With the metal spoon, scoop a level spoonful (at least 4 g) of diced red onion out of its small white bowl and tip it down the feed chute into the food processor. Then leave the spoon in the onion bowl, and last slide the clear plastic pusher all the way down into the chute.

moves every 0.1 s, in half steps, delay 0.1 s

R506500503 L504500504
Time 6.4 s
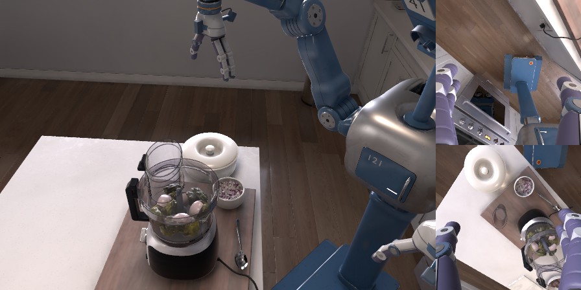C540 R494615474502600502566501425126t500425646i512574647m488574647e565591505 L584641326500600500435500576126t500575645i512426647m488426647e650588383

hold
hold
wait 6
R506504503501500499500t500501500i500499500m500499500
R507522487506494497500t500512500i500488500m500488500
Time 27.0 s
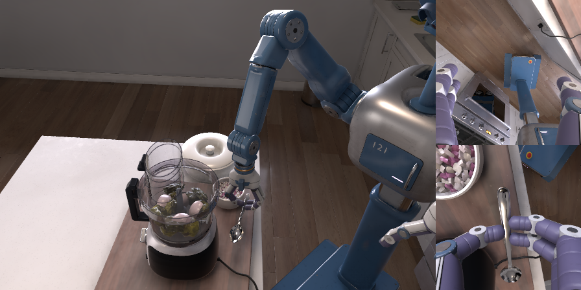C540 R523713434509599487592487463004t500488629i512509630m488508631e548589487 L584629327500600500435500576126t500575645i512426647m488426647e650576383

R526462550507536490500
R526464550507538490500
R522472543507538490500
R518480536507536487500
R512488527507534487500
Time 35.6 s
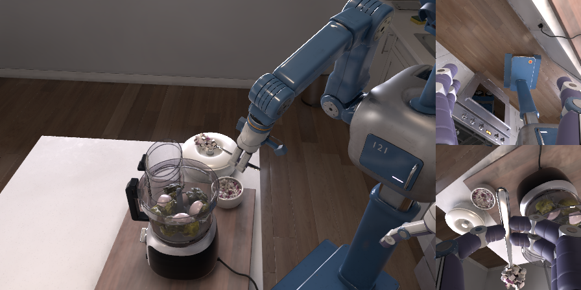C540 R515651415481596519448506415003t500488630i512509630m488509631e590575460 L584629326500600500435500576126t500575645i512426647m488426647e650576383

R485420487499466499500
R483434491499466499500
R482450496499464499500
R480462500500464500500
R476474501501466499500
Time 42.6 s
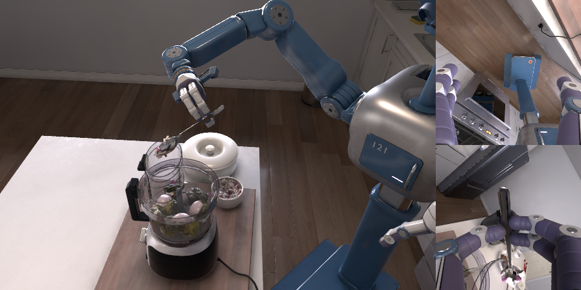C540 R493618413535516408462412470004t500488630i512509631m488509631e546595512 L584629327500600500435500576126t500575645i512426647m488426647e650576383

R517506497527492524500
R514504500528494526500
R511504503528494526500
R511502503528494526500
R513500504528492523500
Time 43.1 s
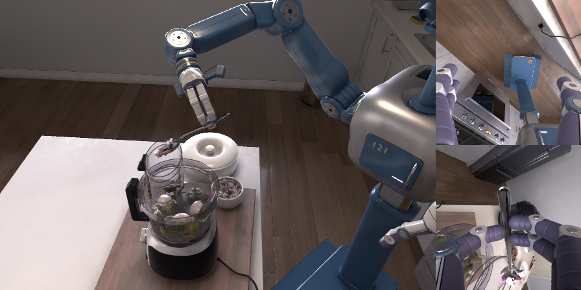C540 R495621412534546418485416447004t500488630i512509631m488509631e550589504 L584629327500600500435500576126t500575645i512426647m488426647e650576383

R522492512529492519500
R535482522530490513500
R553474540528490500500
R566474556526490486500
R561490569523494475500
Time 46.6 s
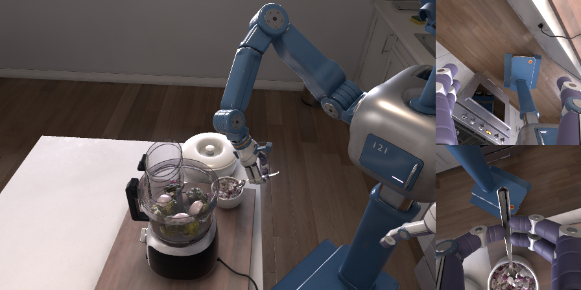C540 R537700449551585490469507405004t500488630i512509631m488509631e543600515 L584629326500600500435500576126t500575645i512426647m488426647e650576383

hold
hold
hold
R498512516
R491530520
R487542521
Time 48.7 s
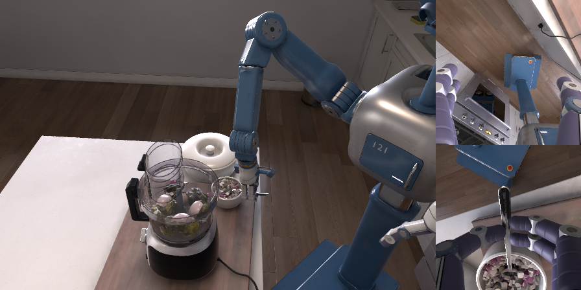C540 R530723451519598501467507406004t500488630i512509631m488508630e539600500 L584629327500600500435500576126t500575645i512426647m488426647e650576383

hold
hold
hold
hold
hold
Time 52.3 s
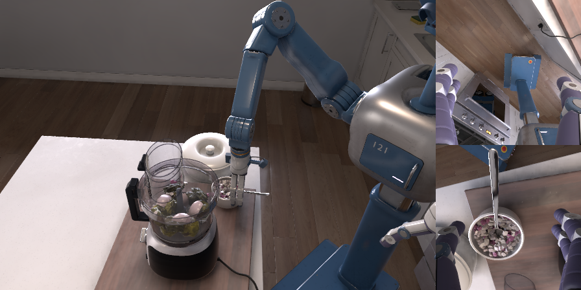C540 R517709450503600500477500403117t500432646i512566647m488566647e545594506 L584629327500600500435500576126t500575645i512426647m488426647e650576383

R415454533504488535500t500503500i500498500m500497500
R412468539502490534500t500505502i500495501m500495501
R410480540500490534500t500502500i500499500m500499500
R406488536498490535500t500505501i500495501m500495501
R406492530497488537500t500500499i500501500m500501500
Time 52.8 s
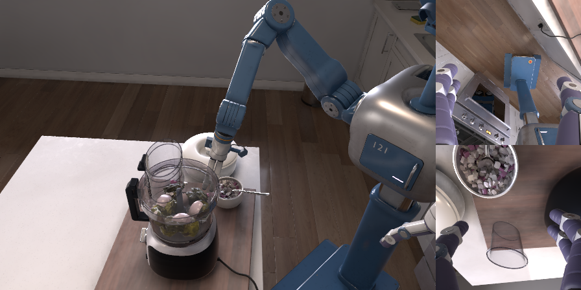C540 R490699455470595498490495401108t500437646i512562647m488562647e545601521 L584629327500600500435500576126t500575645i512426647m488426647e650576383

R408494526497486537500t500499499
R413496526497486534500
R416494529498486533500
R423494530500488531500
R439496532501490527500
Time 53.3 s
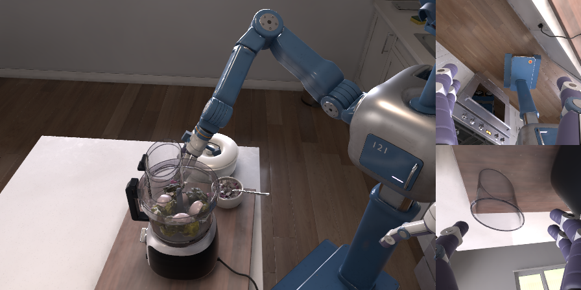C540 R464697458444582490505491401108t500437645i512562647m488562647e541612528 L584629326500600500435500576126t500575645i512426647m488426647e650576383

R459498529501492521500
R479498524
hold
hold
hold
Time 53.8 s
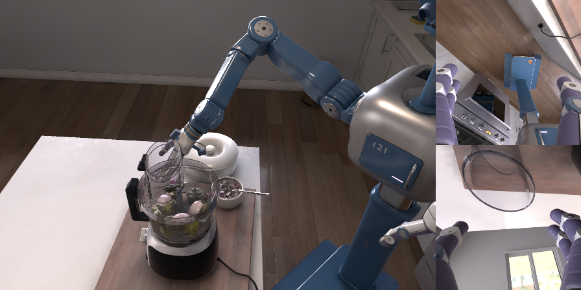C540 R455697460435575487511492401109t500437645i512562647m488562647e540617531 L584629327500600500435500576126t500575645i512426647m488426647e650576383

hold
hold
R507498518
hold
hold
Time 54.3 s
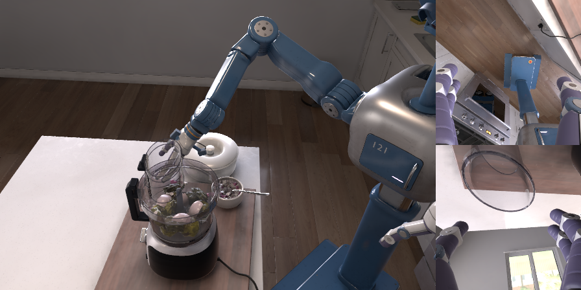C540 R455697461435575487511492401109t500437645i512562647m488562647e540617531 L584629327500600500435500576126t500575645i512426647m488426647e650576383

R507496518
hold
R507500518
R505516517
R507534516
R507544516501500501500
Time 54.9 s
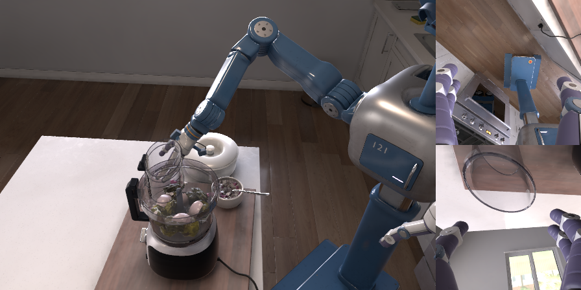C540 R455698461435575487511492401109t500437645i512562647m488562647e540617531 L584629327500600500435500576126t500575645i512426647m488426647e650576383

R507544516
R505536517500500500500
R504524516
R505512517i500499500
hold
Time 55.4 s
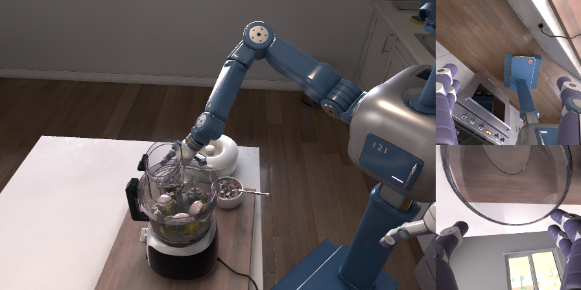C540 R456709461435574487511492401109t500437645i512563647m488562647e536619527 L584629326500600500435500576126t500575645i512426647m488426647e650576383

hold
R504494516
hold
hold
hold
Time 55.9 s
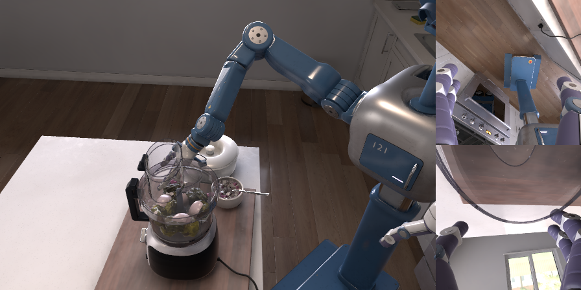C540 R456709461435574487511492401109t500437645i512562647m488562647e536619526 L584629327500600500435500576126t500575645i512426647m488426647e650576383

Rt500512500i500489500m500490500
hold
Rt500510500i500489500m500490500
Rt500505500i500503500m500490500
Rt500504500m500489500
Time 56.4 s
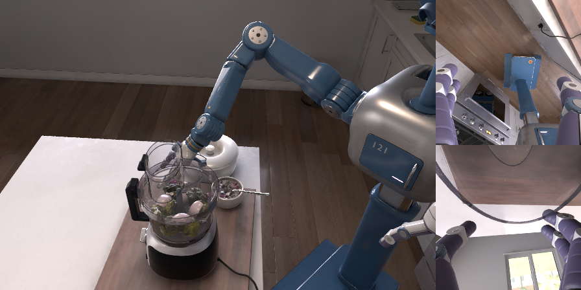C540 R455709461435574487511492401087t500448645i512552647m488552647e536619526 L584629326500600500435500576126t500575645i512426647m488426647e650576383

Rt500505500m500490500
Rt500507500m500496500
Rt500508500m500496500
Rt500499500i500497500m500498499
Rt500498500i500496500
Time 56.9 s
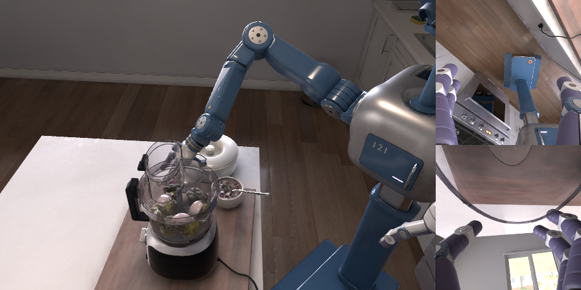C540 R456709461435574487511492401076t500457645i512557647m488541647e536619526 L584629327500600500435500576126t500575645i512426647m488426647e650576383

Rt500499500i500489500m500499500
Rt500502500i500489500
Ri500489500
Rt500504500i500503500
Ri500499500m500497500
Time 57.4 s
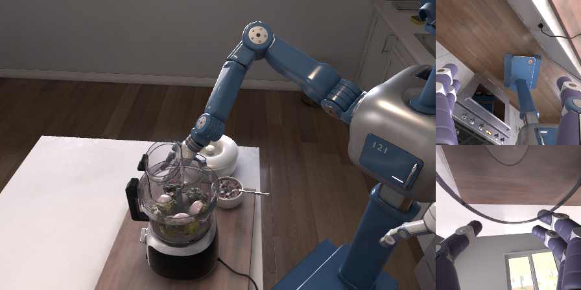C540 R455709461435574487511492401069t500457646i512545647m488540647e536619526 L584629326500600500435500576126t500575645i512426647m488426647e650576383

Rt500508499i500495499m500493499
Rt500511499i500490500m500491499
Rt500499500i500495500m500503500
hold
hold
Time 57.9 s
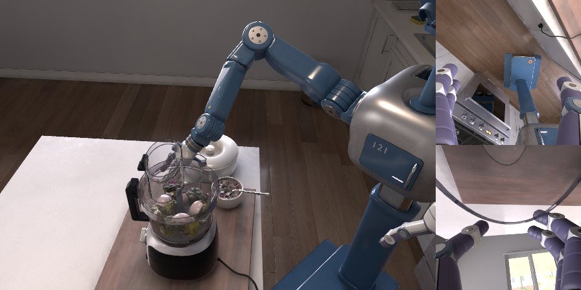C540 R456709461435574487511492401058t500463645i512540647m488536646e536619526 L584629326500600500435500576126t500575645i512426647m488426647e650576383

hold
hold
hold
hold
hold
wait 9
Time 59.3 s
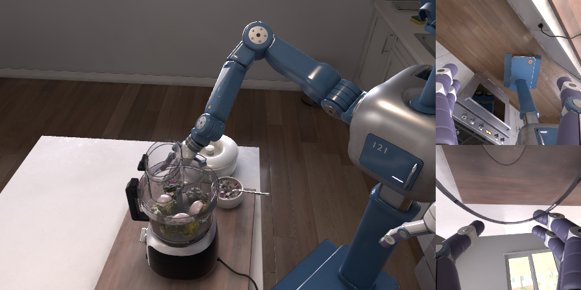C540 R456709461435574487511492401064t500459645i512540647m488540647e536619526 L584629327500600500435500576126t500575645i512426647m488426647e650576383

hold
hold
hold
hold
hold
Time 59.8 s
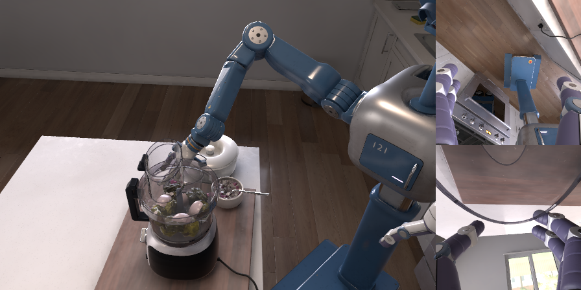C540 R456709461435574487511492401064t500459645i512540647m488540647e536619526 L584629327500600500435500576126t500575645i512426647m488426647e650576383

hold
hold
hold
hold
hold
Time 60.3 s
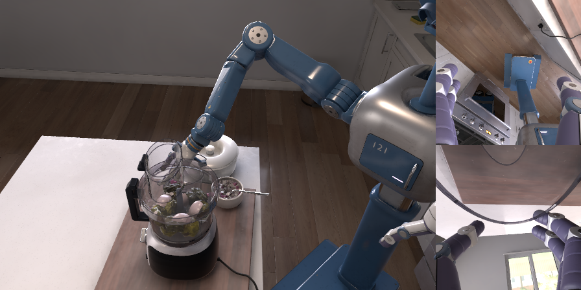C540 R456709461435574487511492401064t500459645i512540647m488540647e536619526 L584629327500600500435500576126t500575645i512426647m488426647e650576383

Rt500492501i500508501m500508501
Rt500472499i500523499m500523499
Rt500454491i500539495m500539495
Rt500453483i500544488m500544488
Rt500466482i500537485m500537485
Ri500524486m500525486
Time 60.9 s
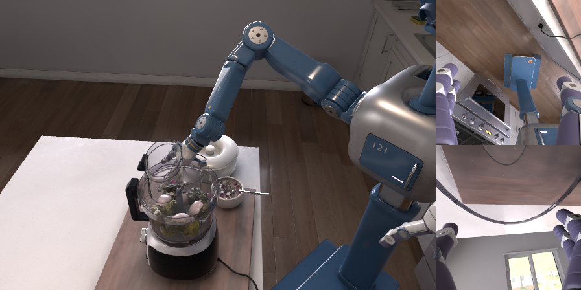C540 R456709461435574487511492401126t500417639i512577643m488577643e536619526 L584629327500600500435500576126t500575645i512426647m488426647e650576383

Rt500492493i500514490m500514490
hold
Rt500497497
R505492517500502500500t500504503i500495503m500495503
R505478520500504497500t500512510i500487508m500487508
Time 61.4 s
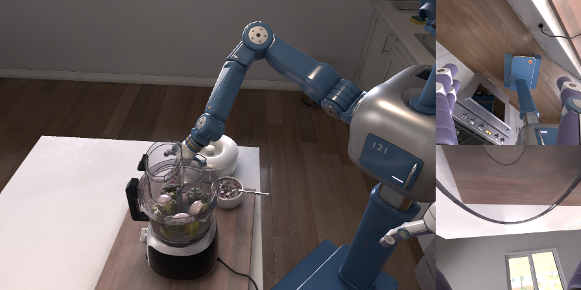C540 R456709461435574487511492401126t500398626i512602629m488601629e536619526 L584629327500600500435500576126t500575645i512426647m488426647e650576383

R505462523499508493500i500487508m500487508
R508462528496514484500t500505504i500499500m500499500
R514474531493520476500t500503503i500497502m500497502
R519486529489522472500t500502502i500496503m500497502
R521490521488522470500t500504503i500496503
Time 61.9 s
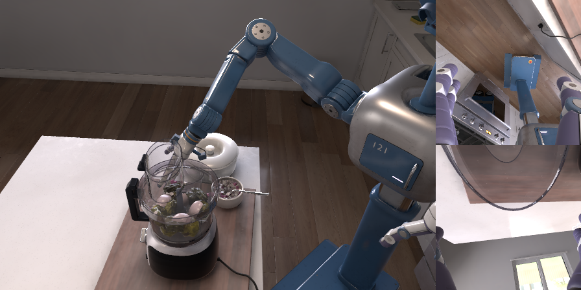C540 R456704463441580489502488401126t500409635i512592635m488591635e538617529 L584629327500600500435500576126t500575645i512426647m488426647e650576383

R524490513485522470500t500502501m500498501
R524486507483520469500t500506503i500495502m500496502
R525482506482520470500t500501501i500498501m500499500
R525480506481520471500t500504503i500496503m500497502
R524480507482520473500t500507504i500494503m500495503
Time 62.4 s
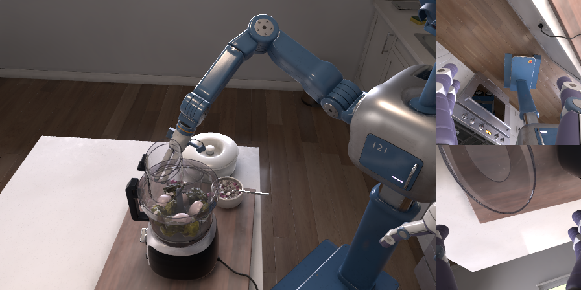C540 R460700463463592485477476406126t500414638i512586639m488586639e539612526 L584629326500600500435500576126t500575645i512426647m488426647e650576383

R522482512482522473500t500499499i500501500m500501500
R522484514481522471500t500496498
R524484519482520470500
R525486523485518470500
R527490524485518470500
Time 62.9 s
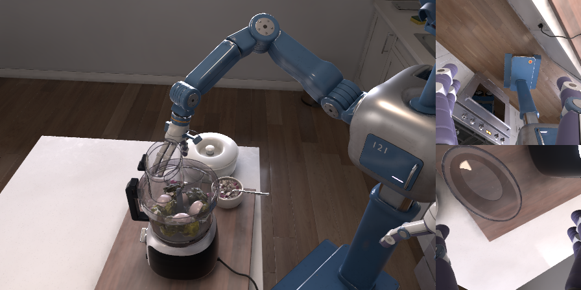C540 R464696463482595475454469417126t500413638i512586639m488586639e539613526 L584629326500600500435500576126t500575645i512426647m488426647e650576383

R528492523483520469500
R528494520483520469500
R528496517485518470500
R528498514482518470500
R528500512482518470500
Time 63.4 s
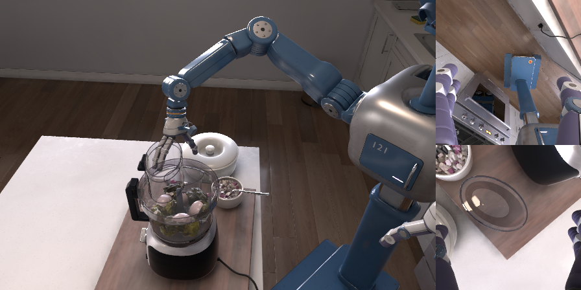C540 R468696464502592462434473430126t500412638i512586639m488586639e538617528 L584629327500600500435500576126t500575645i512426647m488426647e650576383

R527500510482518470500
R525500509482520470500
R523502509483520472500
R520502509482520473500
R518500507482520473500
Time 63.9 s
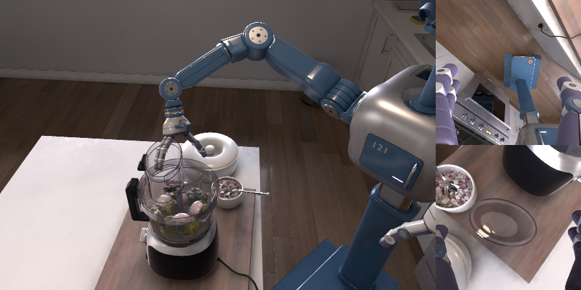C540 R472697463516584448419481444126t500412638i512586639m488586639e536621528 L584629327500600500435500576126t500575645i512426647m488426647e650576383

R515498507482520473500
R511494509483520474500
R510494510485518479500
R511492511487514484500
R511492511
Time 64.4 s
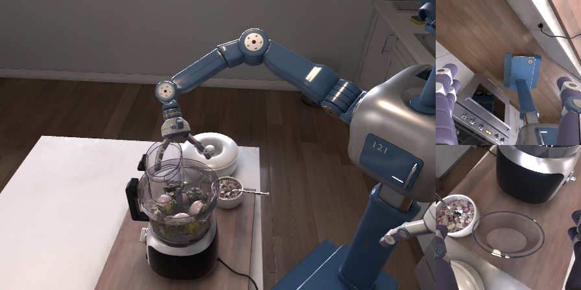C540 R472697462523570432408492461126t500412638i512586639m488586639e534625528 L584629326500600500435500576126t500575645i512426647m488426647e650576383

hold
hold
hold
hold
hold
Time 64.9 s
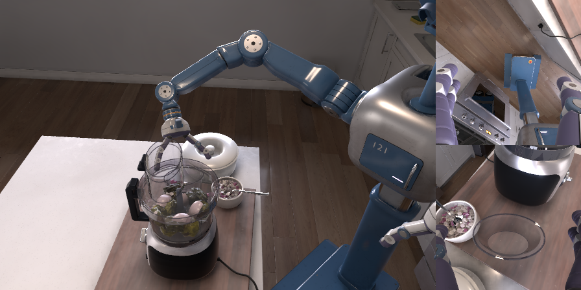C540 R472697462523567429407494463126t500412638i512586639m488586639e534626528 L584629326500600500435500576126t500575645i512426647m488426647e650576383

R513494510
R515494510
hold
hold
hold
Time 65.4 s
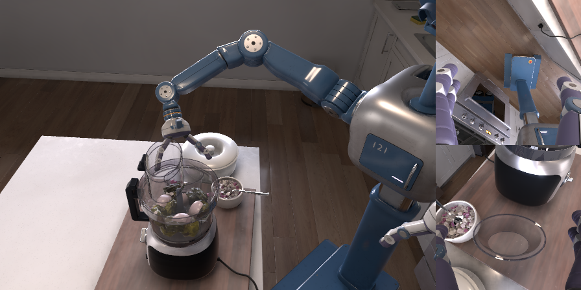C540 R473697462524567429407494463126t500412638i512586639m488586639e534626529 L584629327500600500435500576126t500575645i512426647m488426647e650576383

hold
hold
R511512509500506497500
R514530506500510497500
R514542506500512500500
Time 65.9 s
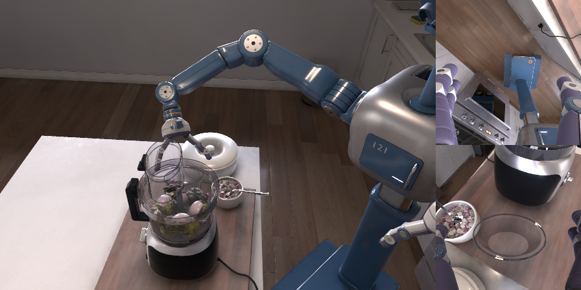C540 R472698462523567429407494464126t500412638i512586639m488586639e534627528 L584629327500600500435500576126t500575645i512426647m488426647e650576383

R513540510
R511534511
R510520510501504499500
R511506509
R513496510
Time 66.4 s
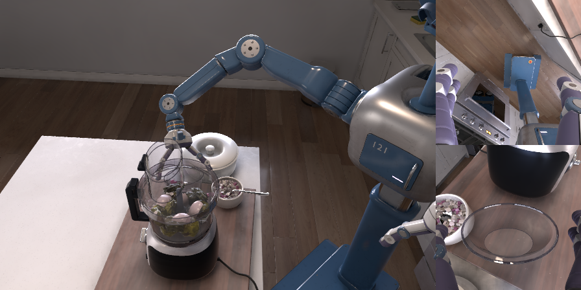C540 R472709461519566428405495470126t500412638i512586639m488586639e533630527 L584629327500600500435500576126t500575645i512426647m488426647e650576383

hold
hold
hold
hold
hold
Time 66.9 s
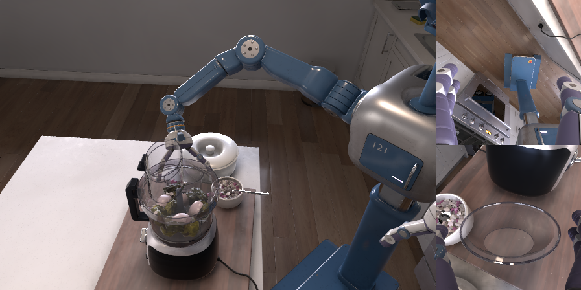C540 R473709461519566428405495470126t500412638i512586639m488586639e533630528 L584629327500600500435500576126t500575645i512426647m488426647e650576383

hold
hold
Rt500508505i500493505m500495504
Rt500514507i500487507m500489507
Rt500514506i500486506m500488507
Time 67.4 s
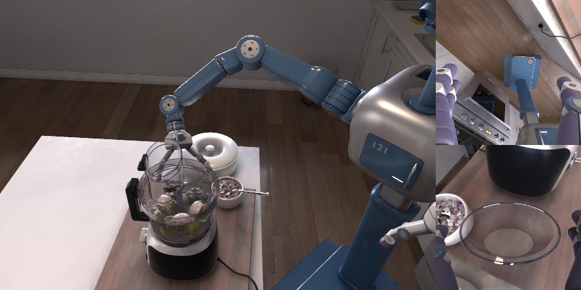C540 R473709461519566428405495470126t500414639i512585640m488586640e533630528 L584629327500600500435500576126t500575645i512426647m488426647e650576383

R510492510t500510504i500486504m500487505
Ri500491501m500488502
R511492511t500491496i500494500m500501499
Rt500495498i500499500m500497501
Rt500502501i500498501m500495503
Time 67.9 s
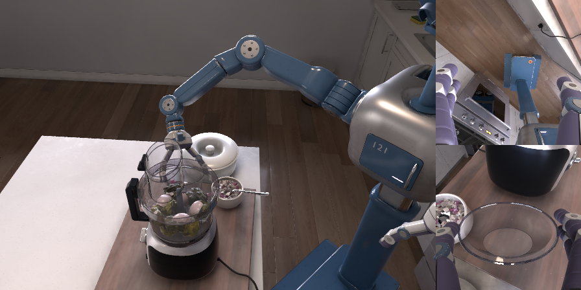C540 R472709461519566428405495470126t500423644i512567646m488574645e533630527 L584629326500600500435500576126t500575645i512426647m488426647e650576383

Rt500513506i500490502m500485504
Rt500515506i500487502m500484503
hold
Rm500485503
Rm500484503
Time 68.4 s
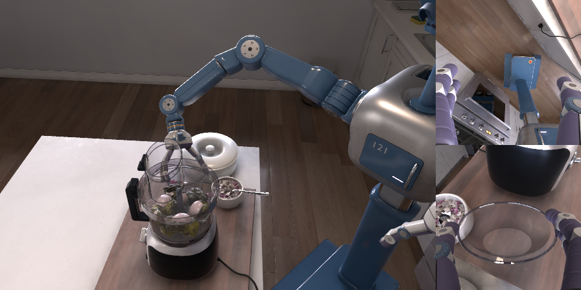C540 R473709461519566428405495470122t500424645i512556648m488571646e533630527 L584629327500600500435500576126t500575645i512426647m488426647e650576383

hold
Rt500511504
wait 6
Rt500511504m500483504
hold
hold
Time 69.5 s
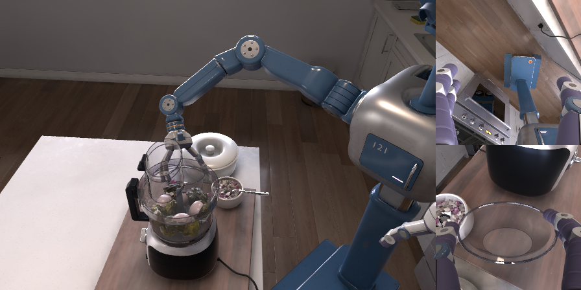C540 R472709461520566428405495470122t500424645i512554649m488571645e533630527 L584629327500600500435500576126t500575645i512426647m488426647e650576383

hold
R513474510
R513456510501500501500
R513434513
R515426513
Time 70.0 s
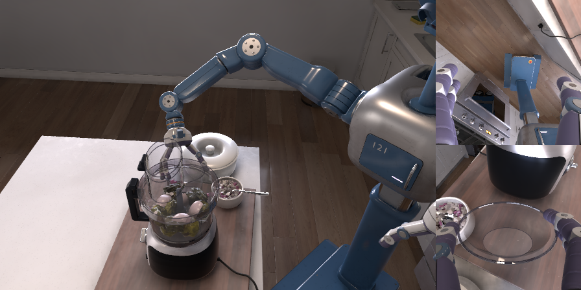C540 R472703461519567428405494469122t500424645i512554649m488571645e535629530 L584629326500600500435500576126t500575645i512426647m488426647e650576383

R515446513t500510503m500482504
R515474513
hold
hold
hold
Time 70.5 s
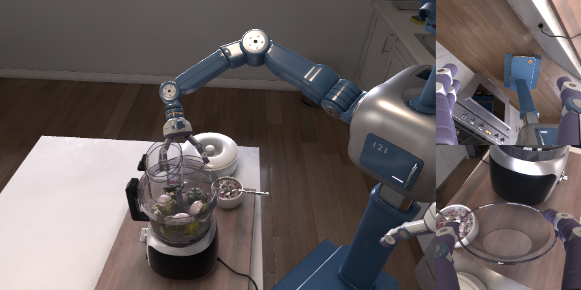C540 R472696461519567428405494469122t500424645i512554649m488571645e536628533 L584629327500600500435500576126t500575645i512426647m488426647e650576383

hold
hold
R517492512
hold
hold
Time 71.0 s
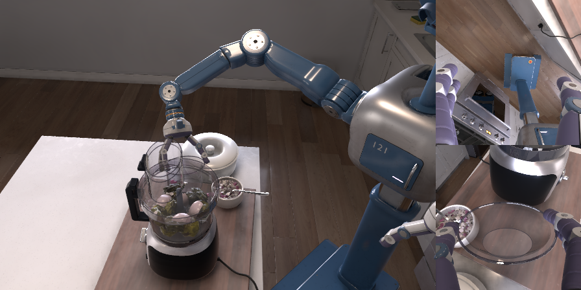C540 R473696461519567428405494469122t500424645i512554649m488571645e536628533 L584629327500600500435500576126t500575645i512426647m488426647e650576383

Rt500509504m500481505
hold
hold
hold
Rm500484503
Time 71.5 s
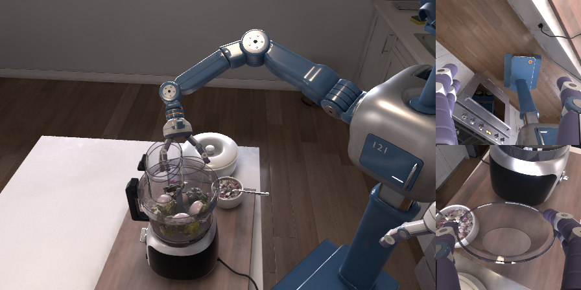C540 R473696461519567428405494469123t500422644i512554649m488569646e536628533 L584629327500600500435500576126t500575645i512426647m488426647e650576383

hold
hold
hold
hold
hold
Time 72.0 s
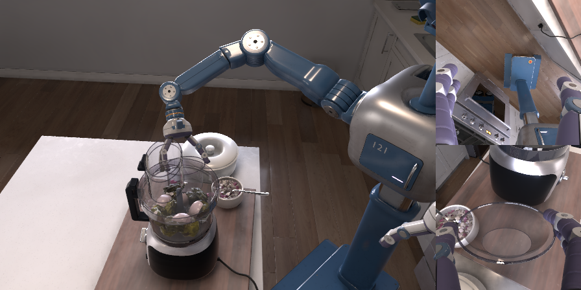C540 R473697461519567428405494469122t500422644i512554649m488569646e536628533 L584629327500600500435500576126t500575645i512426647m488426647e650576383

hold
hold
hold
hold
hold
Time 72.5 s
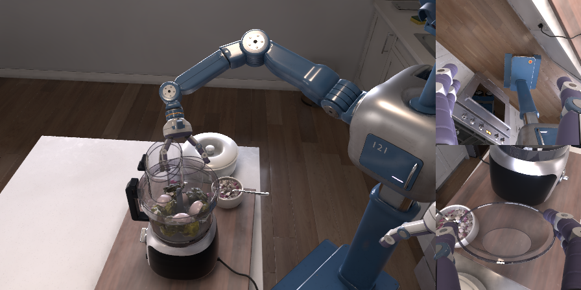C540 R473697461519567428405494469122t500422644i512554649m488569646e536628533 L584629327500600500435500576126t500575645i512426647m488426647e650576383

hold
hold
hold
hold
hold
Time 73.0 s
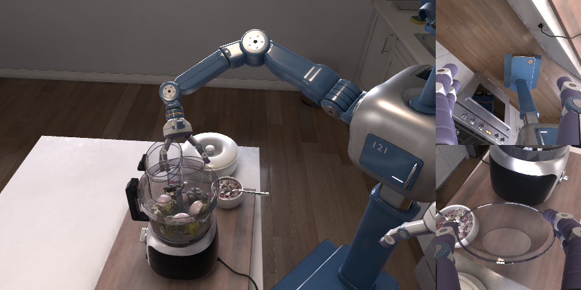C540 R473697461519567428405494469122t500422644i512554649m488569646e536628533 L584629327500600500435500576126t500575645i512426647m488426647e650576383

hold
hold
R506478509499508499500
R496464504497516497500
R486446497497524497500
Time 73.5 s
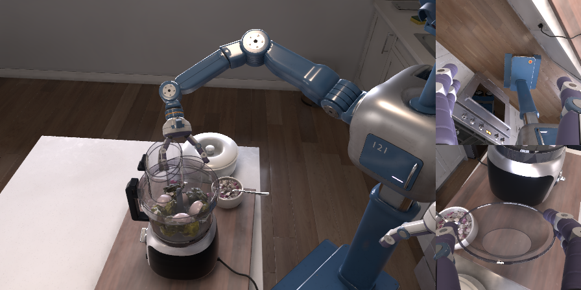C540 R471695460517566427404494472122t500422644i512554649m488569646e537628533 L584629327500600500435500576126t500575645i512426647m488426647e650576383

R477434491499530499500
R473424487500534500500
R473420487500536500500
R476418487500536500500
R476416487500538500500
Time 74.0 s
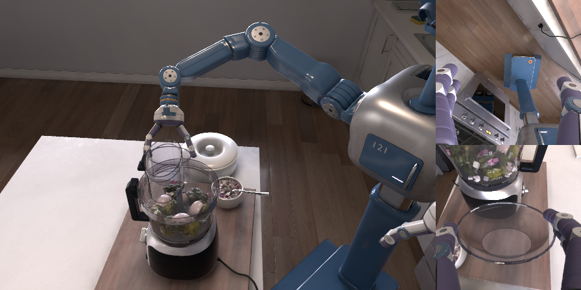C540 R460676454495566425400495503122t500422644i512554649m488569646e540621534 L584629326500600500435500576126t500575645i512426647m488426647e650576383

R476416487501538499500
R479416487500536500500
R479414484500536500500
R482416484500536500500
R480412483500538500500
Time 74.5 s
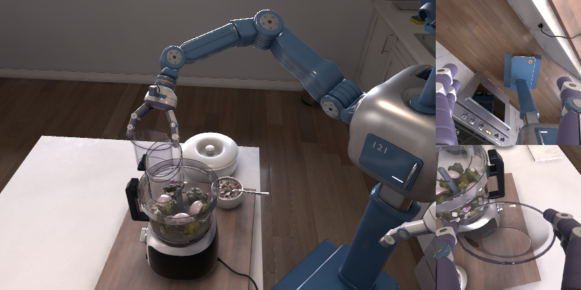C540 R451657448473566430405495531122t500422644i512554649m488569646e543611530 L584629327500600500435500576126t500575645i512426647m488426647e650576383

R483410483500538500500
R487412481500538500500
R489410480499538501500
R490410479499536501500
R495408477500536500500
